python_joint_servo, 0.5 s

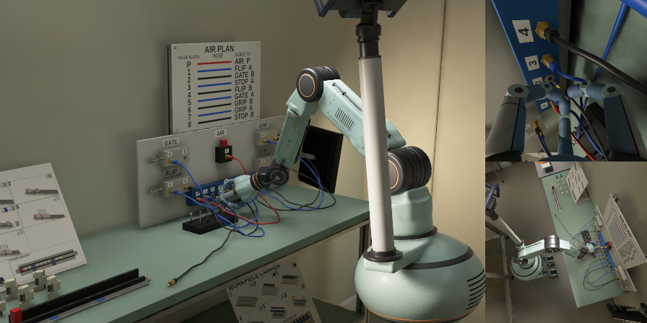R joints 12 44 104 138 41 56, 663 -40 49, 83 26 -50, -56 45 -70, 7, tips 0 -11 129, 12 4 132, -11 4 133. Torso joints 275. Base. Camera -790 1548 659, 63 -74 -21, -76 -65 1
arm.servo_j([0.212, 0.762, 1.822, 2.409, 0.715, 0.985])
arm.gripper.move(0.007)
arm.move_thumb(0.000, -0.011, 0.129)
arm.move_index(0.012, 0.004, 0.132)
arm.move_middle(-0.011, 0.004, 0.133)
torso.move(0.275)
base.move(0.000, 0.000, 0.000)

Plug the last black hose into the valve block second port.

arm.servo_j([0.219, 0.774, 1.802, 2.380, 0.735, 0.981])
arm.gripper.move(0.000)
arm.move_thumb(0.000, -0.007, 0.127)
arm.move_index(-0.002, -0.001, 0.122)
arm.move_middle(0.003, -0.001, 0.122)
